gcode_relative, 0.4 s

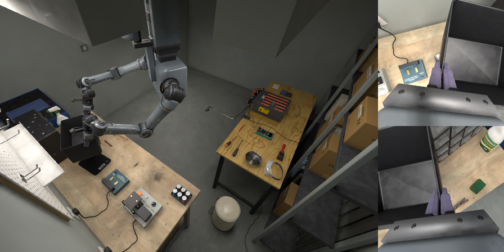R 647 -148 444, 45 1 -90, 3 -100 1, 8. L 650 149 444, 45 1 -89, 3 -100 0, 8. Base. Camera 329 1084 1380, -29 -63 -72, -91 41 1

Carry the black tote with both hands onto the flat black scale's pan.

T1 G91 G1 X3.7 Y8.8 Z-27.1 A-0.1 B0.4 C0.8 S0.0
T2 G91 G1 X10.8 Y9.1 Z-26.3 A-0.3 B0.3 C0.6 S0.0
